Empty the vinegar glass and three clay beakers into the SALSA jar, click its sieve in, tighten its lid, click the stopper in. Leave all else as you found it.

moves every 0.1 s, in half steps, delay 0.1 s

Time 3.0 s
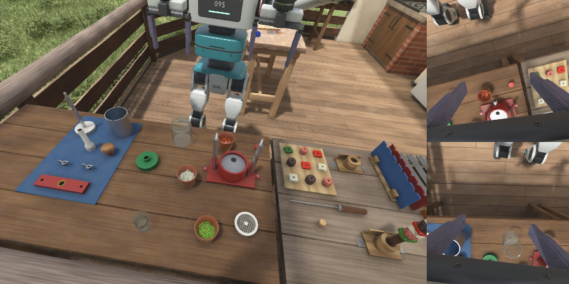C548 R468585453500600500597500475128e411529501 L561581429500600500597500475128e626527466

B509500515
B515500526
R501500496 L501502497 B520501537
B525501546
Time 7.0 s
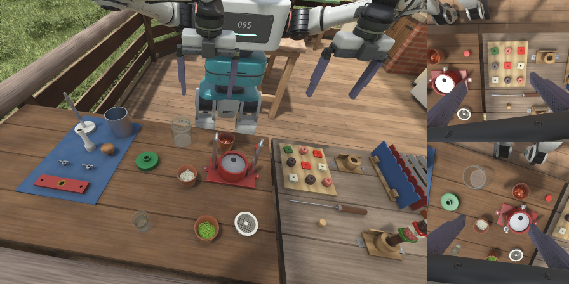C548 R501585379500600500600500497128e436529414 L598581377500600500600500497128e653526426

B498500419
B498501420
B498501423
B498500426
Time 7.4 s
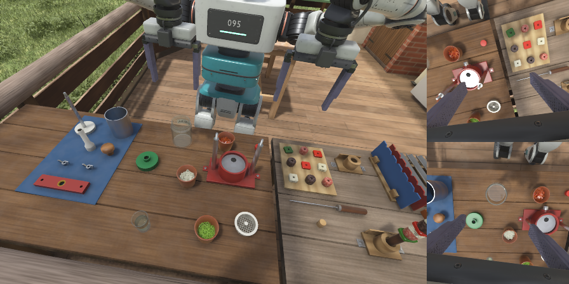C548 R474585394500600500595500469128e419529449 L566581365500600500595500469128e630526394

B498500429
B498500432
B499500436
B499500442
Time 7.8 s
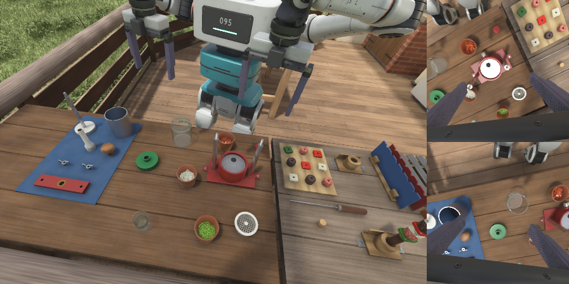C548 R458585409500600500587500451128e415529470 L542581362500600500587500451128e614526381

B499500447
L503500501 B499500453
B499500459
R501500497 B499500466
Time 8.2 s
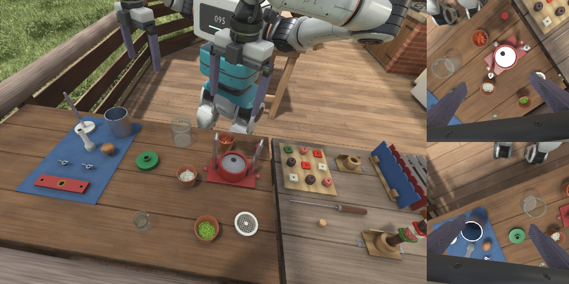C548 R445585425500600500577500436128e415529495 L520581364500600500577500436128e592527368

B499500473
B500500480
L502500499 B500500487
B500500494
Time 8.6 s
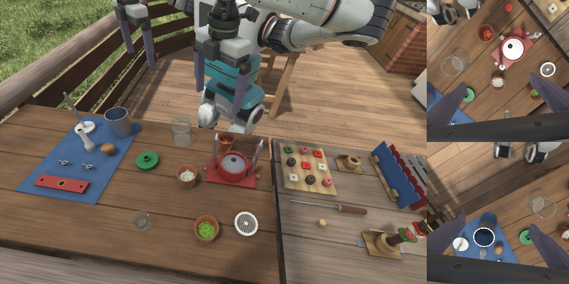C548 R442585432500600500572500430128e416529502 L512581366500600500572500430128e585527366

R502500499
hold
hold
hold
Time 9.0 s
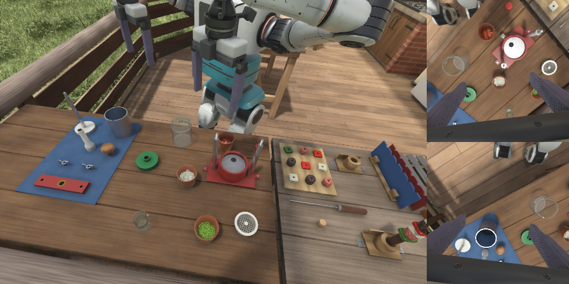C548 R441585433500600500571500430128e416529503 L511581366500600500571500430128e585527365

L489506497503492503463
L474514492504480507500
L453526486509464514500
L436536479514452518500
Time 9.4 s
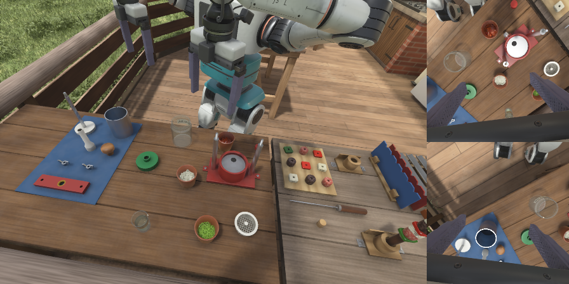C548 R441585433500600500571500430128e416529503 L506583365496600502578505438128e583528364

L430540472518446522500
L427542471518442522500e489520491
L431542468517440520500e487518492
L434542465519440519500e491522490
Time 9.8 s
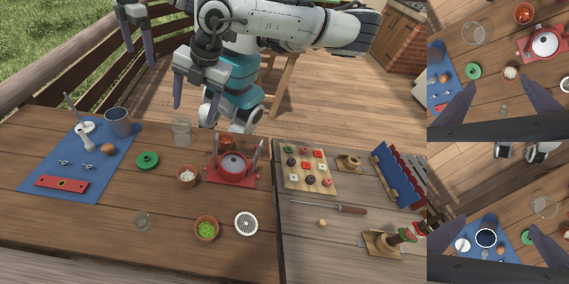C548 R441585433500600500571500430128e416529503 L493591359481598510594521472091e580532362

L438544459521440518500e492528490
L443544455523440518500e493528492
L449546454523440518500e493528492
L452546450522440516500e493528492
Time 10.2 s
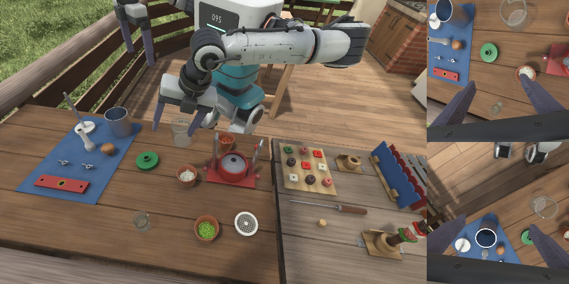C548 R441585433500600500571500430128e416529503 L478602349461591512590535526091e577539360

L460548448524440515500e493528492
L465552446524442515500
L471554442524442515500
L476556440526440515500
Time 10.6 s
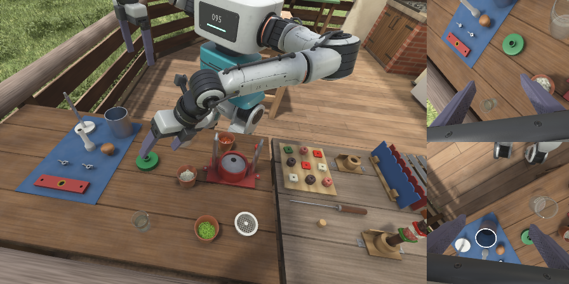C548 R441585433500600500571500430128e416529503 L470612339448585508568535564091e575544358

L485558440526440515500
L490560438526442515500
L498562437526442515500e495528497
L505564437526444515500e496526499
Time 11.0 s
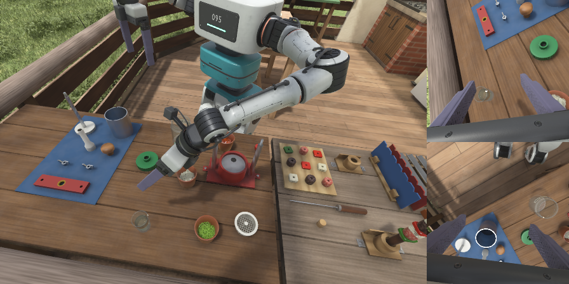C548 R441585433500600500571500430128e416529503 L466625326438578499528524593091e574552357

L511562437524446515500
L517560442521448514500
L515546457516460511500
L508530474511476507500
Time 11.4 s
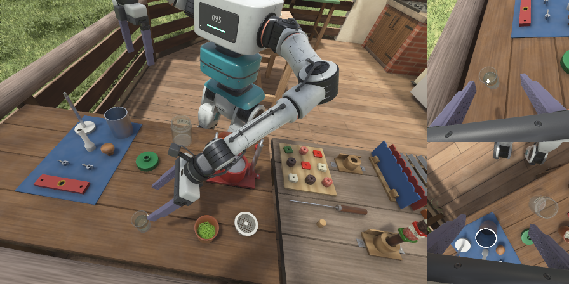C548 R441585433500600500571500430128e416529503 L469640311432572484481504598091e573560357

L504514486505488503500
hold
hold
hold
